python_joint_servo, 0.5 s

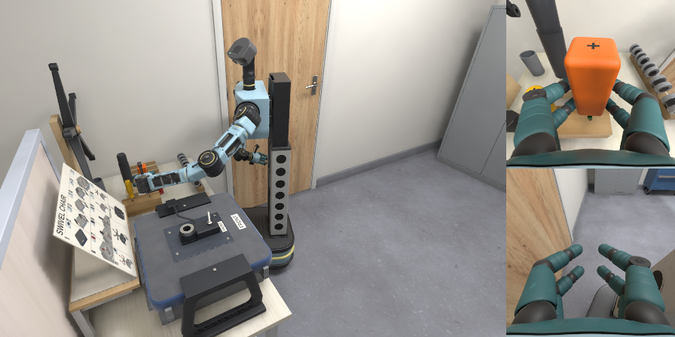R joints 4 40 -87 104 -122 104 142, -61 -220 654, -80 -41 -43, -46 89 0, 21, tips 18 -19 131, 19 18 131, -19 18 131, -19 -18 131. L joints 50 44 -55 53 135 -65 -2, 605 231 843, 30 -87 -40, -94 -33 2, 35, tips 18 27 130, 19 -24 130, -19 -25 130, -19 26 131. Torso joints 646. Base. Camera 127 1480 1635, -5 -85 -52, -100 7 -2
right.servo_j([0.073, 0.696, -1.522, 1.812, -2.122, 1.820, 2.474])
right.gripper.move(0.021)
right.move_thumb(0.018, -0.019, 0.131)
right.move_index(0.019, 0.018, 0.131)
right.move_middle(-0.019, 0.018, 0.131)
right.move_ring(-0.019, -0.018, 0.131)
left.servo_j([0.874, 0.774, -0.963, 0.928, 2.356, -1.134, -0.041])
left.gripper.move(0.035)
left.move_thumb(0.018, 0.027, 0.130)
left.move_index(0.019, -0.024, 0.130)
left.move_middle(-0.019, -0.025, 0.130)
left.move_ring(-0.019, 0.026, 0.131)
torso.move(0.646)
base.move(0.000, 0.000, 0.000)

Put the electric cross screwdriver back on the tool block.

right.move_index(0.019, 0.018, 0.132)
right.move_ring(-0.019, -0.019, 0.131)
left.servo_j([0.872, 0.714, -1.008, 0.805, 2.399, -1.144, -0.141])
left.gripper.move(0.020)
left.move_thumb(0.018, -0.001, 0.119)
left.move_index(0.020, 0.015, 0.110)
left.move_middle(-0.018, 0.015, 0.109)
left.move_ring(-0.018, -0.015, 0.109)
